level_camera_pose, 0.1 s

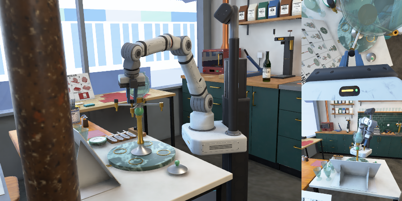R -98 237 1197, -7 97 25, 96 1 26, 19. Base. Camera 557, -1 20 98, 100 5 0
R476559549493597525596501526019 B500500500

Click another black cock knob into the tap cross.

R476561550493597525596501526000
